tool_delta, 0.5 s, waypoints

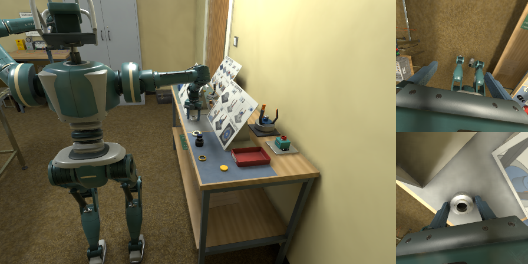R -7 664 1349, 0 100 0, 96 0 -28, 61. L -727 312 1272, 0 100 0, 98 0 19, 110. Base. Camera 684, 2 50 87, 100 -3 0

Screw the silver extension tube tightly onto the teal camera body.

R500500500500500500488
